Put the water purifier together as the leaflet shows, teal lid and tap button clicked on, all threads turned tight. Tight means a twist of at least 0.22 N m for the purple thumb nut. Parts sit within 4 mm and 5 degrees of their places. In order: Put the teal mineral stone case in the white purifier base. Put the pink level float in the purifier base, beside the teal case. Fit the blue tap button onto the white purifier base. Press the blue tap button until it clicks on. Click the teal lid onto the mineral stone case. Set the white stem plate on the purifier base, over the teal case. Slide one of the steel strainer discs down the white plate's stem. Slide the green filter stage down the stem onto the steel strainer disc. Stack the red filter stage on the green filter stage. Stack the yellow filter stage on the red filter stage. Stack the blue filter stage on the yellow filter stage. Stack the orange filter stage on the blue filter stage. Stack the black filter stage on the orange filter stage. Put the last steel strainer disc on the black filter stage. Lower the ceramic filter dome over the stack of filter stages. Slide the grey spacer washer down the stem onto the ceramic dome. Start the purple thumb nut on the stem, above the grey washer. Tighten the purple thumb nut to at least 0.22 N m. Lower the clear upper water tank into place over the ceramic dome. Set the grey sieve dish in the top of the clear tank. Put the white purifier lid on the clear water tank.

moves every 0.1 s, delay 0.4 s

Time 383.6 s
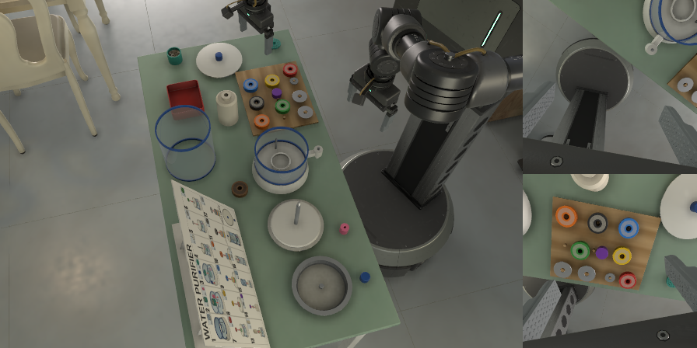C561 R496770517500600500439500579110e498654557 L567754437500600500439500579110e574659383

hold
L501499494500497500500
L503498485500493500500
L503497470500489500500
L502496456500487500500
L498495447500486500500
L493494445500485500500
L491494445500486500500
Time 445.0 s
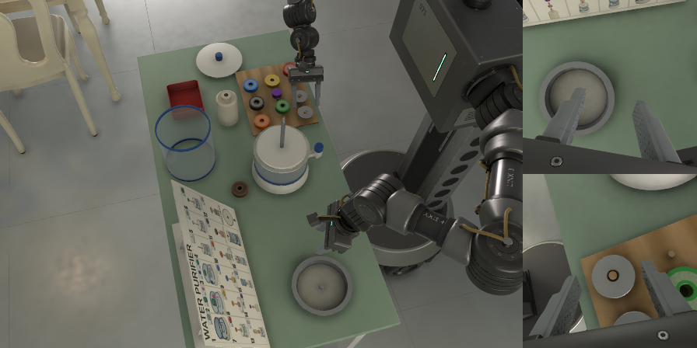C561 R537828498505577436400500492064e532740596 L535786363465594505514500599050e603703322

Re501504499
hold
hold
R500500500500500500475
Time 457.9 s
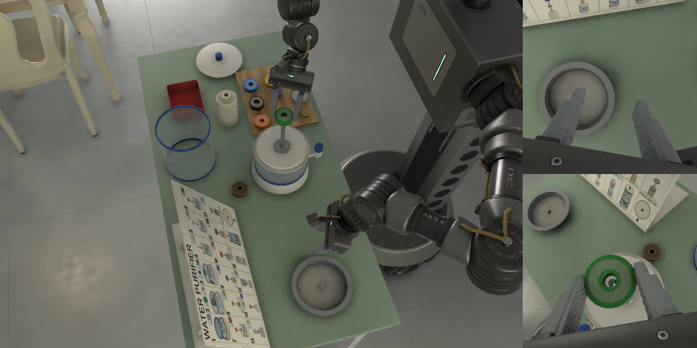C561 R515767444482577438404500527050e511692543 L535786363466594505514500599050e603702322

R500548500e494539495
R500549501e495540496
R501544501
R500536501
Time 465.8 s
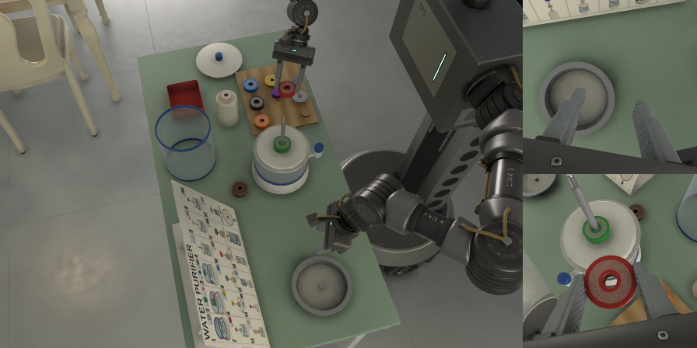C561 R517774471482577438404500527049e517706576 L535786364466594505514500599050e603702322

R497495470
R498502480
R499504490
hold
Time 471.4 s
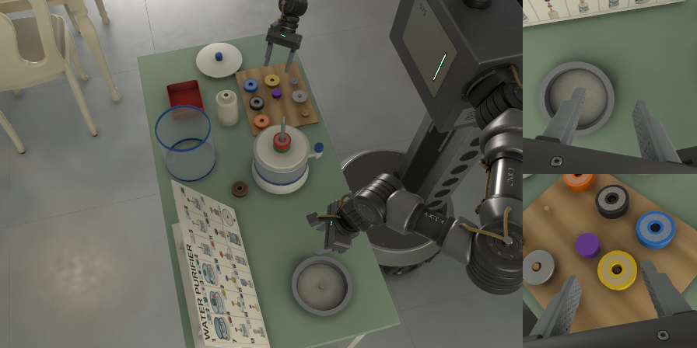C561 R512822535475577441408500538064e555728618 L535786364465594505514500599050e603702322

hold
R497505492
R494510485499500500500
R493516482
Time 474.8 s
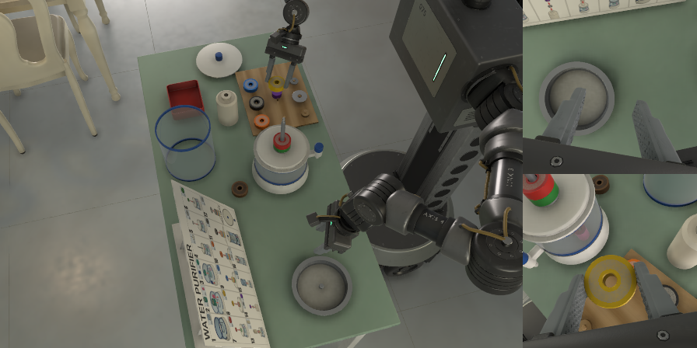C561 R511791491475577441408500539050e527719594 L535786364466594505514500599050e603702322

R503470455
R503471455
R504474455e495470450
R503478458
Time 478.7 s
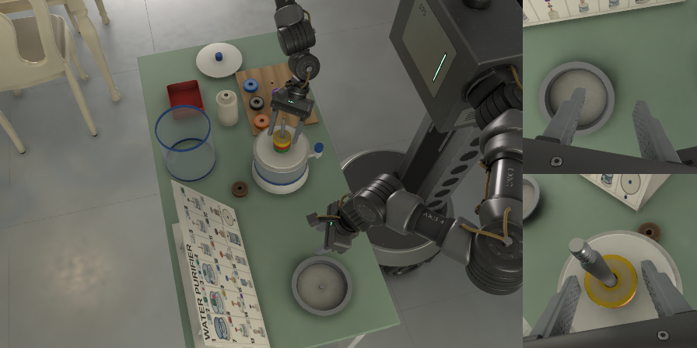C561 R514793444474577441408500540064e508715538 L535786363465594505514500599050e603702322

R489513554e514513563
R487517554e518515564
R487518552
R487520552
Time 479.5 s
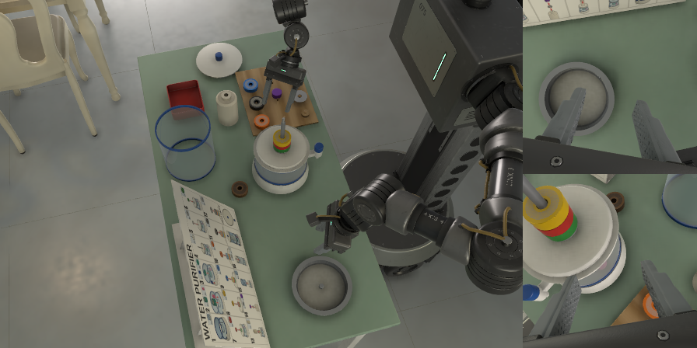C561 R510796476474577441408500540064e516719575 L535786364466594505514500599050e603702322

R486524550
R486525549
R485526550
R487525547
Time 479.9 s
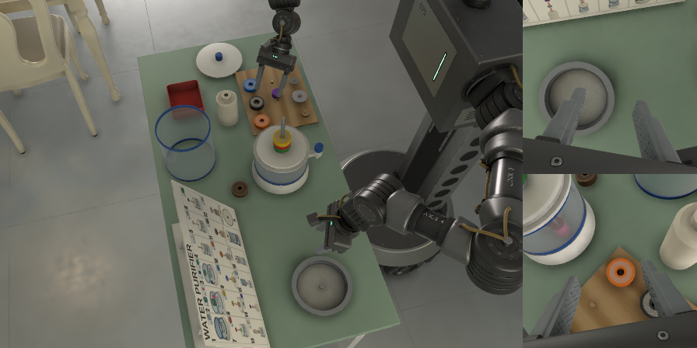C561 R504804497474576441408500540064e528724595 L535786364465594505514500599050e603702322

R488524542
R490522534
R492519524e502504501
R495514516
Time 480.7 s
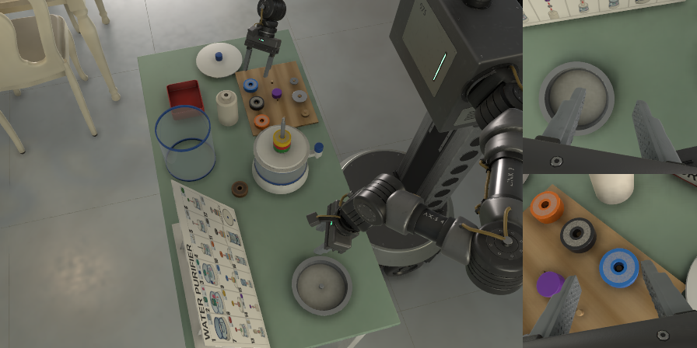C561 R494824532475576441408500540064e543729609 L535786364465594505514500599050e603702322

hold
R496504492
R493510484
R492515482
R493518485
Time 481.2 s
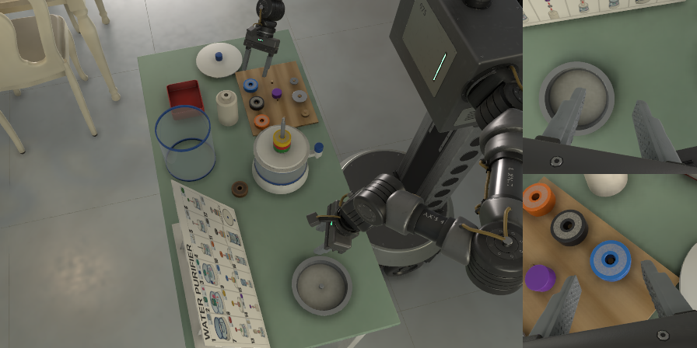C561 R493826534474576441408500540064e543730609 L535786363465594505514500599050e603702322

R496516490
R499512495
R500506499
hold
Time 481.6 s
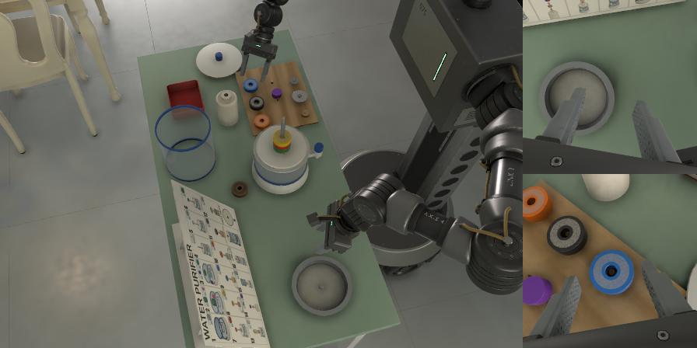C561 R491829529474577441408500540064e539732605 L535786363465594505514500599050e603702322

hold
R500500500500500500475
hold
hold
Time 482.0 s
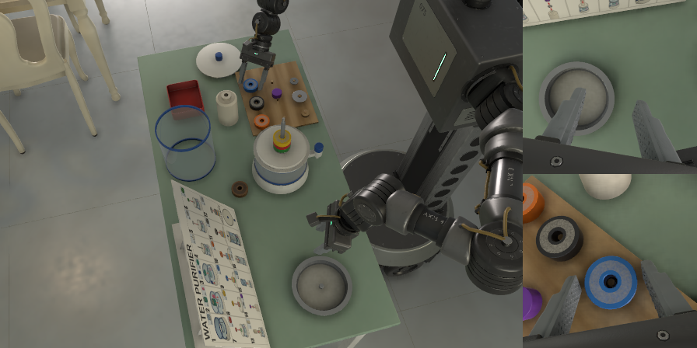C561 R490834526474576441408500540064e536736602 L535786364465594505514500599050e603702322

hold
hold
hold
R500498500
R500489500
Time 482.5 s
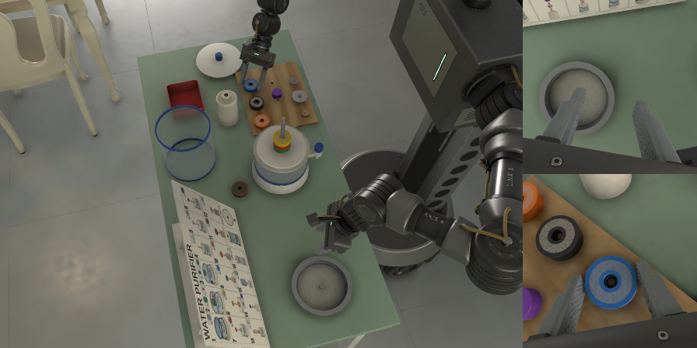C561 R490834526474576441408500540051e536736602 L535786364465594505514500599050e603702322

R501477496
R504465485e499481504
R508458474
R510456465
R512457460
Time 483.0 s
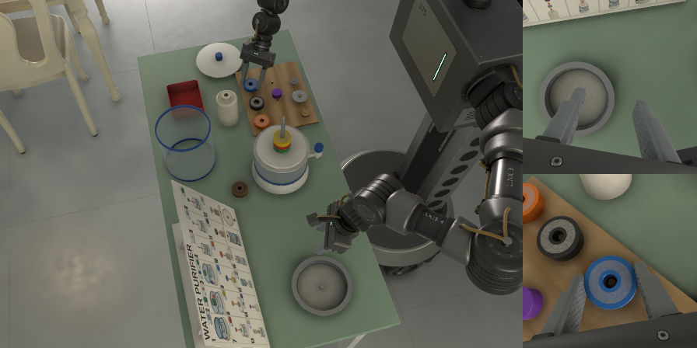C561 R490833526474577441408500540050e537735602 L535786364466594505514500599050e603702322

R512458458
R513460457e481482480
R513460456e478479475
R513461455
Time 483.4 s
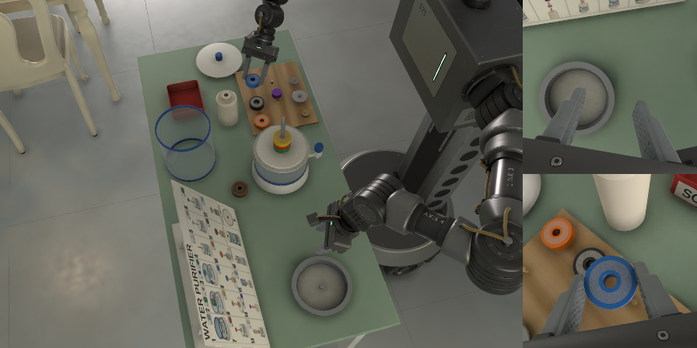C561 R493817517474577441408500540050e536728603 L535786364466594505514500599050e603702322

R513462455
R513463454
R514463454
R514464454e478467452
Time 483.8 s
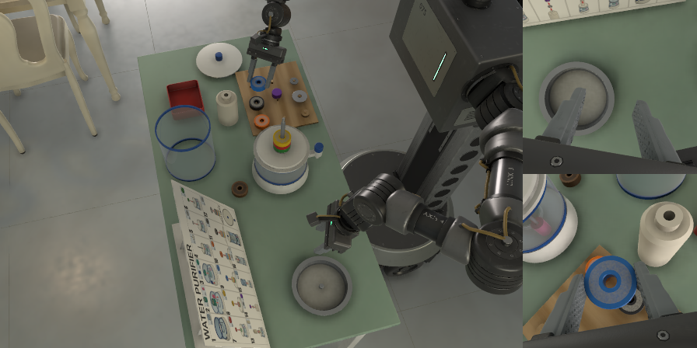C561 R498801500474577441408500540050e529720596 L535786364465594505514500599050e603702322

R514465453
R514466452
R514467452
R514469453
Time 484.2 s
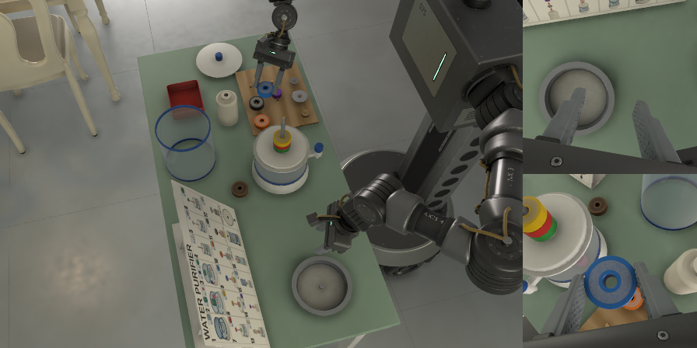C561 R503785481474576441408500540050e519712582 L535786364466594505514500599050e603702322

R513475457e498470449
R512481461e500477454
R509493471
R506501480
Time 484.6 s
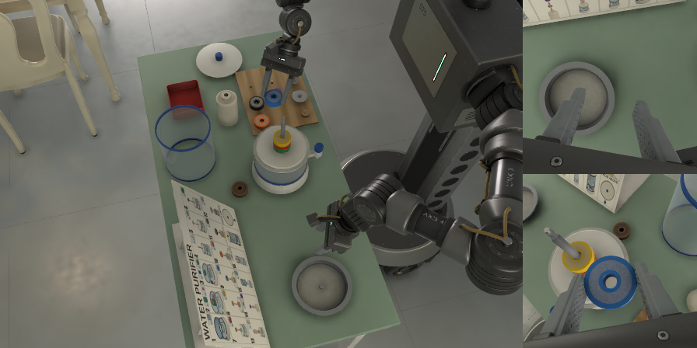C561 R509771462474576441408500540050e512698560 L535786363466594505514500599050e603702322

R502504491
hold
hold
hold
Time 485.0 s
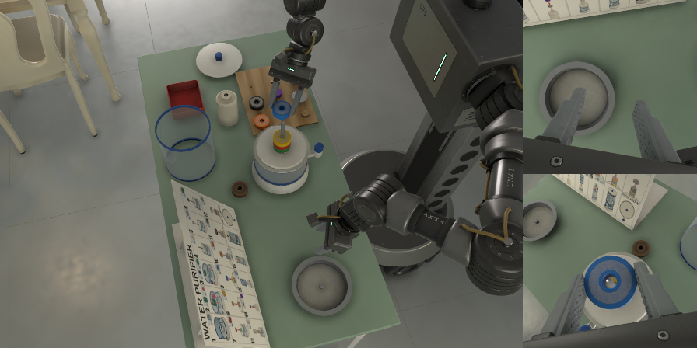C561 R513764446474577441408500540050e512689542 L535786363465594505514500599050e603702322

R501500500
hold
hold
R501503501
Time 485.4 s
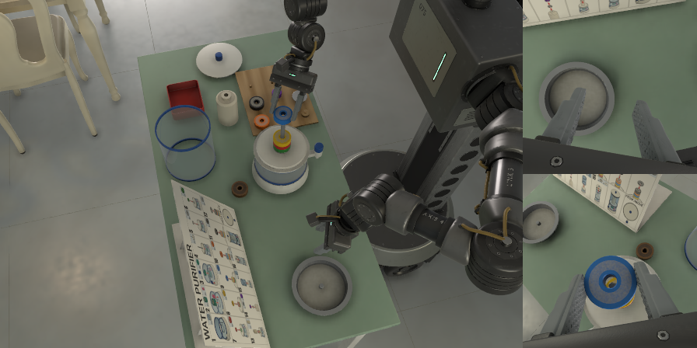C561 R514765444474576441408500540050e511690539 L535786364466594505514500599050e603702322

R502506501501500500500
R502508501
R500508500
R500510500
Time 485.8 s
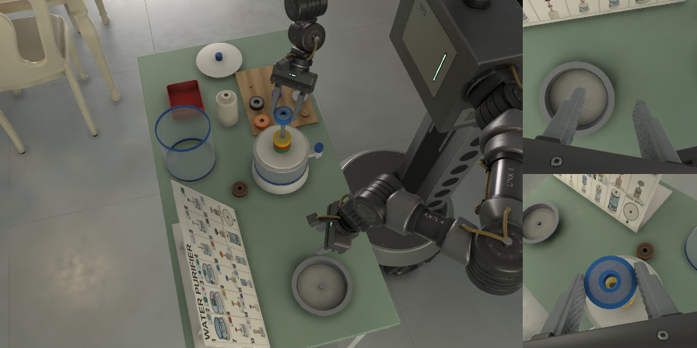C561 R514765443474576441408500540050e511690539 L535786363466594505514500599050e603702322

R500513500
R500524501
R500534501e494529499
R500538501e495530499
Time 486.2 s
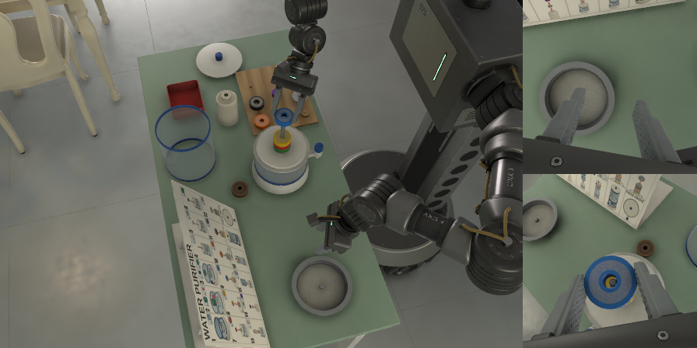C561 R514768444474577442408500540050e511692538 L535786363465594505514500599050e603702322

R500533500
R500525500
R501517500
R501509501
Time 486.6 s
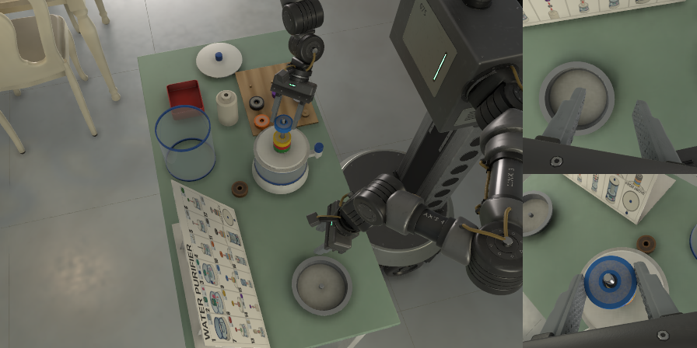C561 R514777444474577442408500540050e509700538 L535786363465594505514500599050e603702322

hold
hold
R500500500
hold
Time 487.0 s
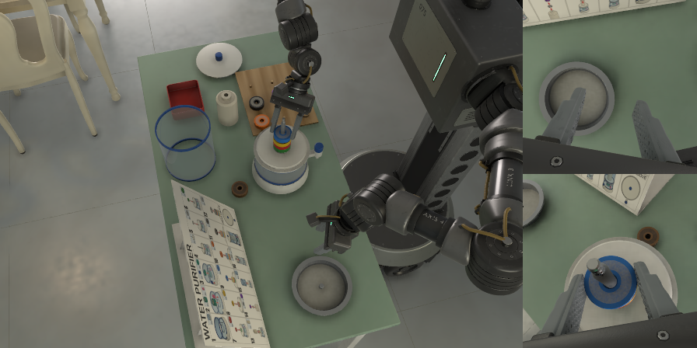C561 R514788444474577442408500540050e508709537 L535786363465594505514500599050e603702322

R500500500500500500514
hold
hold
hold
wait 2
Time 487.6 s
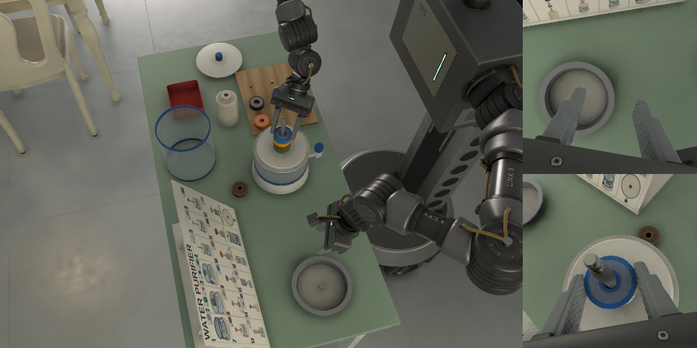C561 R514789444474577442408500540050e508710537 L535786363465594505514500599050e603702322

R502495506
R504488515
R502490528
R498504542
R493520550e506521557
R489531550e511529559
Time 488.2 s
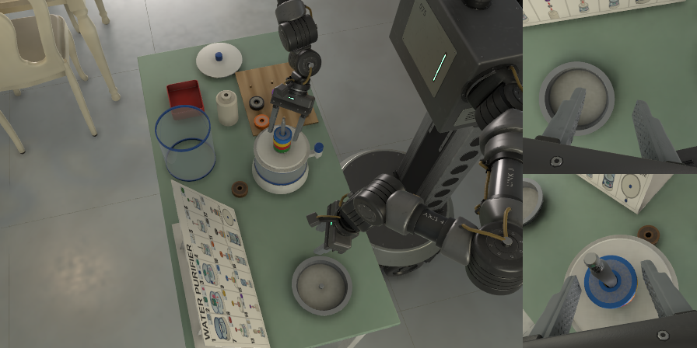C561 R515789444474577442408500540064e508710538 L535786363465594505514500599050e603702322

R488537547e515534557
R487540544e519536553
R487541542e521533549
R486541540499500500500e523530542
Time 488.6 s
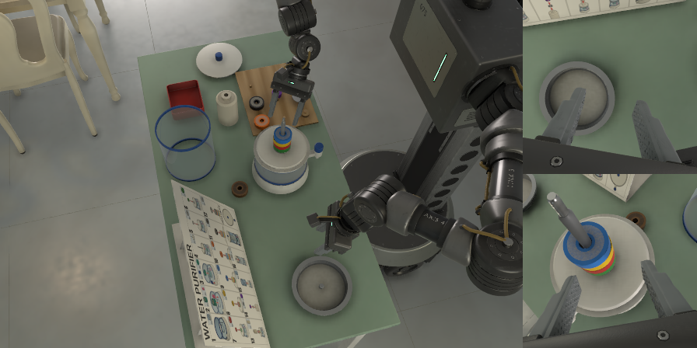C561 R514789459474577442408499540064e509712555 L535786363465594505514500599050e603702322

R487541538e521524534
R488539534e518521525
R490534527
R492528520
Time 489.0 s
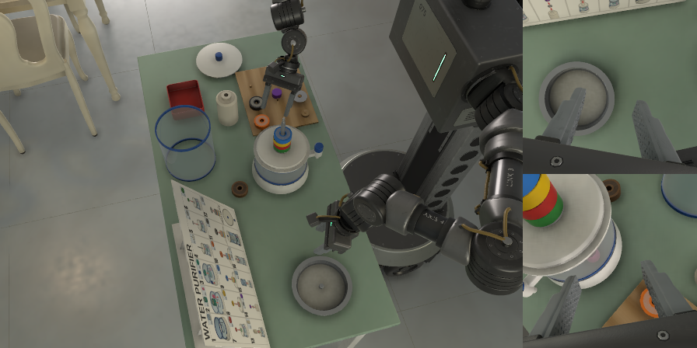C561 R509805477474577442408500540064e516725576 L535786363466594505514500599050e603702322

R495519512
R498509505
hold
hold
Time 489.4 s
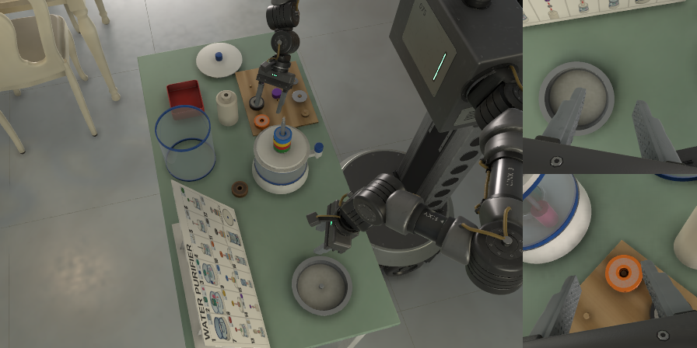C561 R504821491475577441408500540064e524734587 L535786364466594505514500599050e603702322

hold
hold
R497504493
R494510485
R493515482
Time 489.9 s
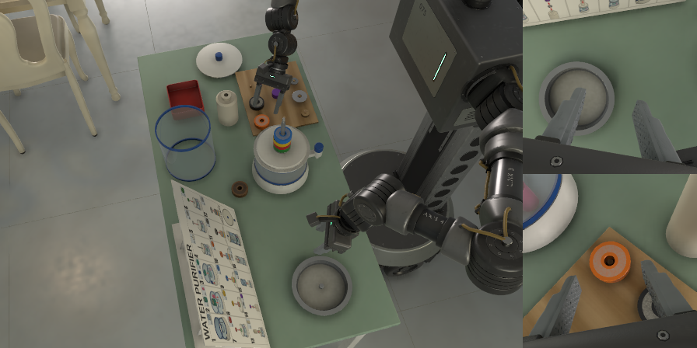C561 R503826495474577441408500540064e526737588 L535786363465594505514500599050e603702322

R494517486
R496515492
R499512496
R499506499
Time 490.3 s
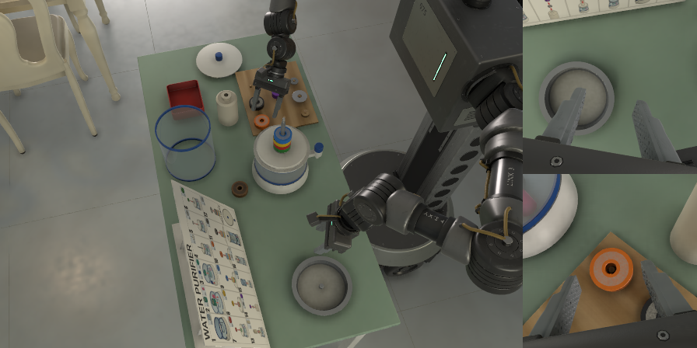C561 R501828491475577441408500540064e524739585 L535786364465594505514500599050e603702322

R500503500
hold
R500500500500500500475
hold
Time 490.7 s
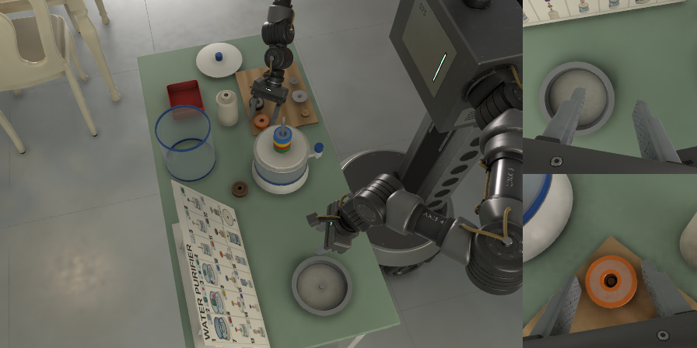C561 R500834488475577441408500540064e523744580 L535786364465594505514500599050e603702322

hold
hold
hold
hold
R500498500
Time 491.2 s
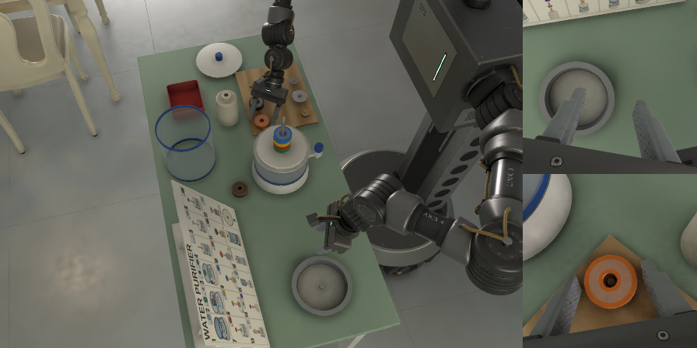C561 R500835488475577441408500540064e523744580 L535786363465594505514500599050e603702322

R500490500
R501479500e497485503
R501466498e495475505
R502455495
R503450492
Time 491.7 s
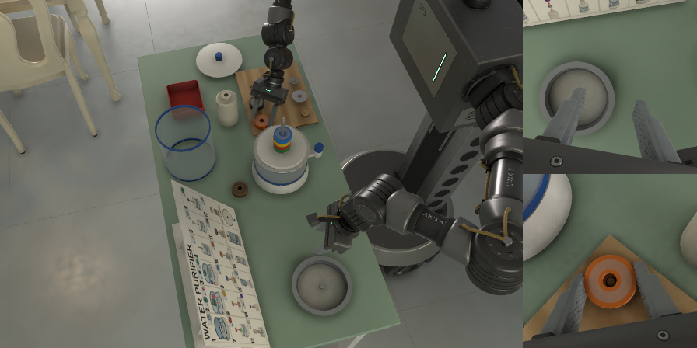C561 R500834488475577441408500540050e523744580 L535786363466594505514500599050e603702322

R504448488
R505447484e491465492
R506450481e489463486
R507451477
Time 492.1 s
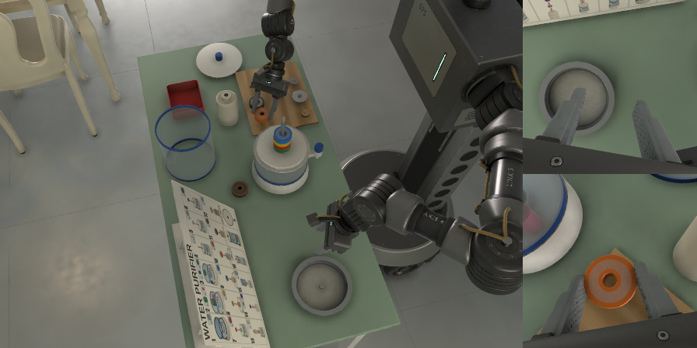C561 R500824487474576441408500540050e521735582 L535786364466594505514500599050e603702322

R508452474
R510454472
R511456469
R512458466e491460461
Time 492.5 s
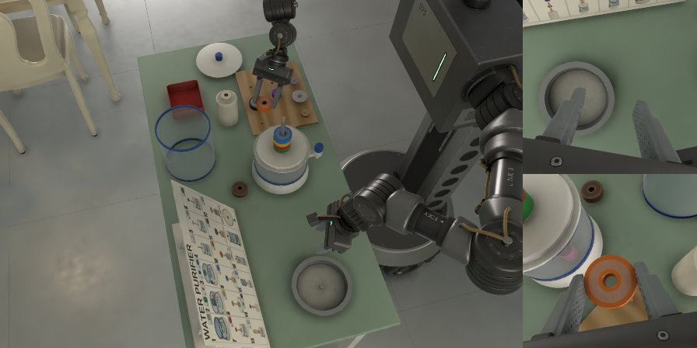C561 R502801481474576441408500540050e518722580 L535786364465594505514500599050e603702322

R512461464
R513463462
R513468462
R512476465
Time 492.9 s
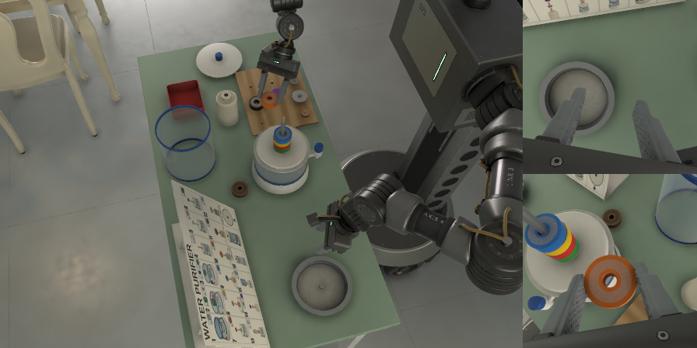C561 R505784471474576441408500540050e514708569 L535786364466594505514500599050e603702322

R511484468
R508496477e500491472
R505504485
R502505493
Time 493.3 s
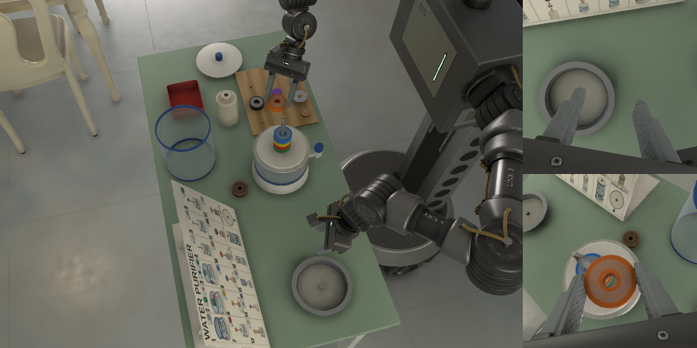C561 R511767455475577441408500540050e512693552 L535786363466594505514500599050e603702322

hold
hold
hold
hold
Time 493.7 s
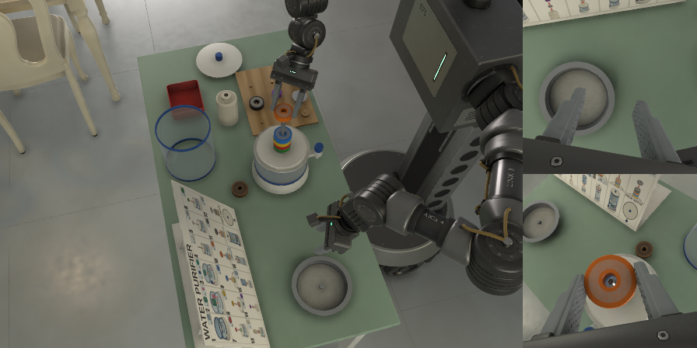C561 R514764445475577441408500540050e512689540 L535786363465594505514500599050e603702322

R501504500
R501508500
R501509501
R500508501
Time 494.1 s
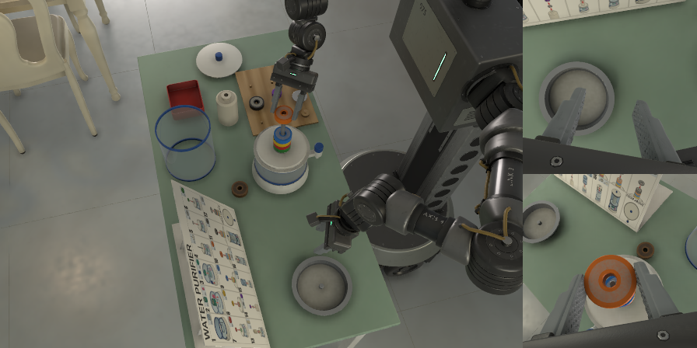C561 R514765444475576441408500540050e511689539 L535786364465594505514500599050e603702322

R500507500
R500510500
R500518500
R500526500
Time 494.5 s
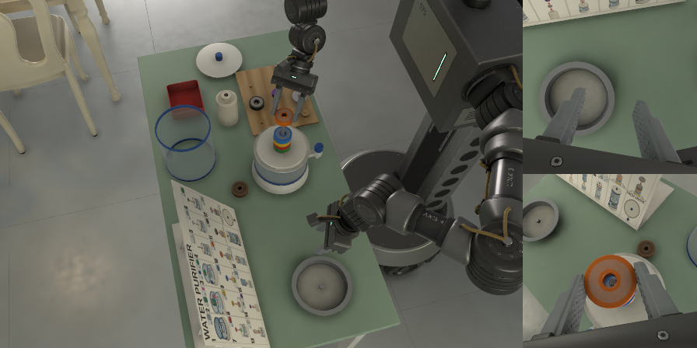C561 R515767444475577441408500540050e511691539 L535786363466594505514500599050e603702322

R500529500
R500528501e497521497
R500523501e498515498
R500516500e498514498
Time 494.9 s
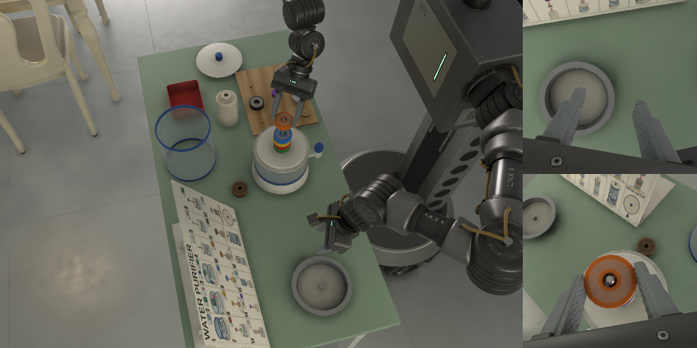C561 R514773444475577441408500540050e510696539 L535786363465594505514500599050e603702322

R501509500
hold
R500500501501500500500
hold
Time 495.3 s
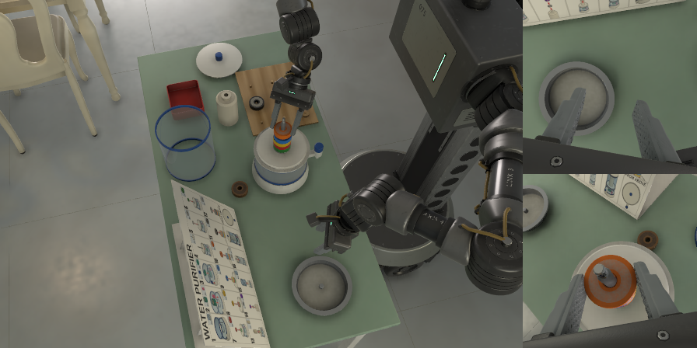C561 R514784444475577441408500540050e508704538 L535786363466594505514500599050e603702322

hold
hold
R500501500500500500514
hold
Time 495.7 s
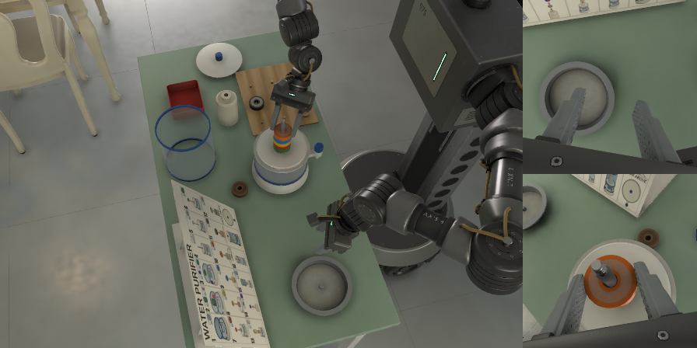C561 R515785444475577441408500540050e508707538 L535786363465594505514500599050e603702322

hold
hold
R501496505
R503489514
